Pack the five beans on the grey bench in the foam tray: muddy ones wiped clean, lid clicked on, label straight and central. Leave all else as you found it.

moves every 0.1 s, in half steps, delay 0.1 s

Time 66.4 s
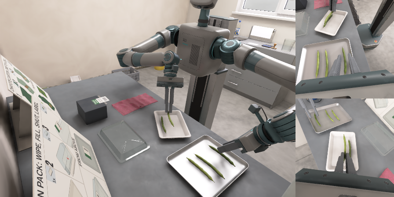C531 R532627435498582443400500503008e471590529 L582631382467582547582500558028e668572407

hold
R500508504 L500510502500500500497
R502520502 L500522500
R502534502 L500530500
R502538502 L500528500
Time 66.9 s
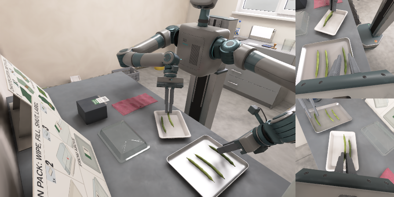C531 R532629435498582443400500503008e472592529 L582633382467582547582500558028e668573407

R500536502 L500518502
R498528502
R490516503
R484508502
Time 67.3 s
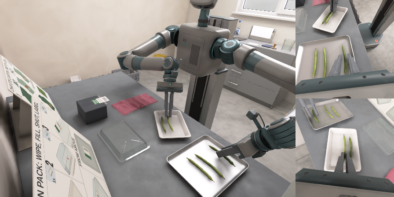C531 R532635435498582443400500503008e472595530 L581636382467582547582500558025e667573407

R484502502
hold
hold
hold
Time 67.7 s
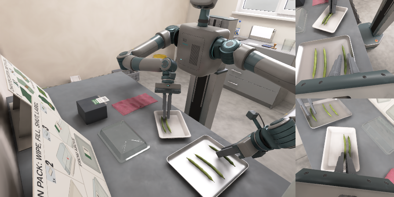C531 R530636435498582443400500503008e471595531 L581636382467582547582500558025e667573407

R500496502500500500505 L500496502500500500483
hold
hold
hold
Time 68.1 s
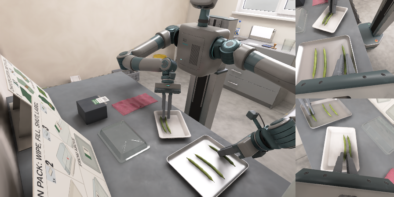C531 R530635435498582443400500503013e471595531 L581636382467582547582500558009e667573407

L500498504
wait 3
R496482504 L498478504
R489462507498500502500 L495456509
R469438515499496508500 L482428520500504500500e493486495
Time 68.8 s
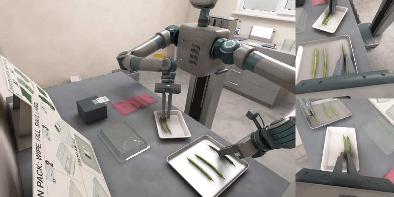C531 R530634435498582443400500503013e470594531 L581635382467582547582500558009e668573407

R448426523498492516500 L467416537500510500500
R419432536495488529500 L444428560500520500500
R394444547496484539532 L424452582500528500500
R379456552497482549500e440432566 L411478595500534500500
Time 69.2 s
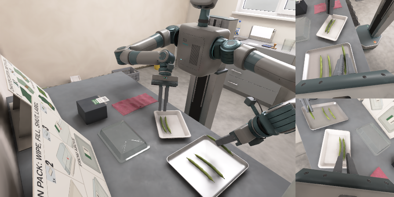C531 R520624439492580441401489498014e463584537 L575623388470582549585500552009e663572405

R371462555499480552500e445428570 L405490600500536500500
R371464557503480556500e451428569 L405494602500538500500
R371464559507482556500e455428569 L405498602500538500500
R371464559514484557500e462426566 L405500602500536502500e389536475
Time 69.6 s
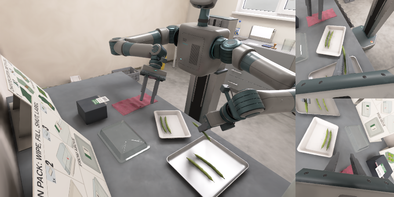C531 R499617447476575439409460487045e454572549 L560621404481582554594500533009e648576400

R369464561518486557500e468428561 L409506599502532502500e387532479
R369462559522486556500e474426559 L416510589502524502500e400524486
R371466557524488556500 L427518577500516500500
R381476536527492552500 L440522562500510500500
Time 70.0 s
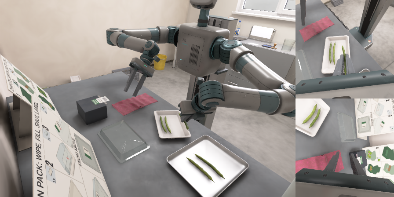C531 R478612457457570443428436475045e449560559 L545623420491582557599500516009e632581397

R395486514527496546500 L453520549
R419496496521502534500 L471514531
R444502487516504525500
R469500491
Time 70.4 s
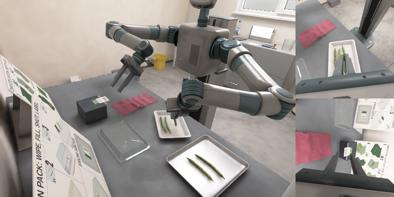C531 R461610459442565451446424463045e450555559 L537626427493582557599500513009e626584397

hold
hold
R498498502
hold
